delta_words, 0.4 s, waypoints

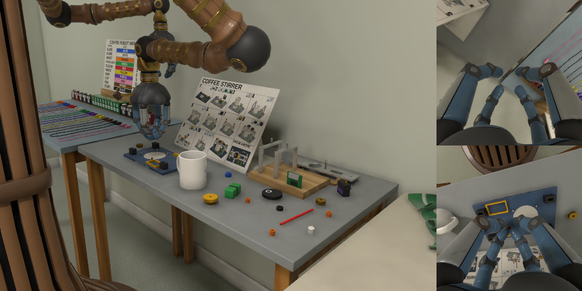R -223 343 1167, 1 100 -1, 24 1 97, 7, tips 0 -13 178, 14 0 178, 0 14 178, -13 0 178. L -242 186 1580, 0 100 0, -76 0 -65, 42, tips 0 31 179, 31 0 179, 0 -31 179, -31 0 179. Base. Camera 452, 0 31 95, 100 -1 0

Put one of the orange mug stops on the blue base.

R left 7 down 59 away 10 ccw 1 close 7t500510495i486500492m500486492r513500492 L near 1 open 1t500501500i501500500m500499500r500500500 B500500500
